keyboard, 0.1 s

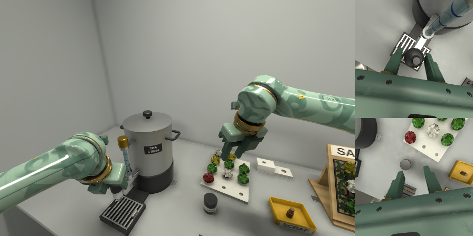R 170 278 355, -7 96 26, 97 0 26, 41. L -194 367 321, 1 90 43, 100 1 -5, 46. Base. Head -20 23. Camera 1268, 0 39 92, 100 0 0

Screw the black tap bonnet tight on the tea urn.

L> q13
